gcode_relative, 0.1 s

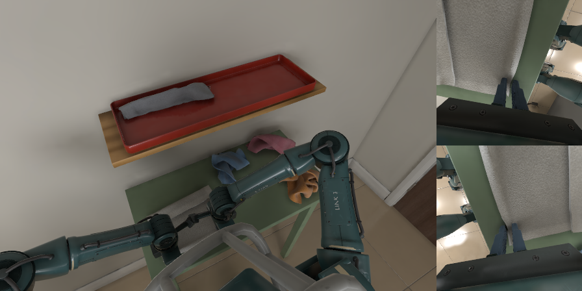R 375 -111 16, 6 0 -100, 100 1 6, 13. L 368 61 15, 5 0 -100, -100 0 -5, 12. Base. Camera 53 44 836, 60 -29 -75, -44 -90 -1

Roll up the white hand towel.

T1 G91 G1 X0.0 Y0.0 Z0.0 A0.0 B0.0 C0.0 S9.5
T2 G91 G1 X0.7 Y-0.1 Z0.1 A0.0 B0.0 C0.0 S9.4
